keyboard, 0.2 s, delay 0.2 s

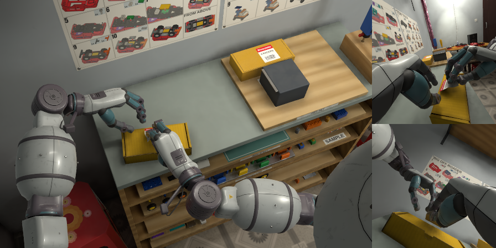R -95 976 614, -44 52 73, -21 -85 48, 0, tips 21 51 152, 29 65 154, 6 67 154. L -152 972 659, 51 85 -7, -72 39 -57, 24, tips 22 -35 154, 29 -80 155, 6 -81 154. Base. Camera 1863, 0 83 56, 100 0 0

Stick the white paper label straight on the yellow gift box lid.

R> thumb -1 -3 2 index 0 2 0
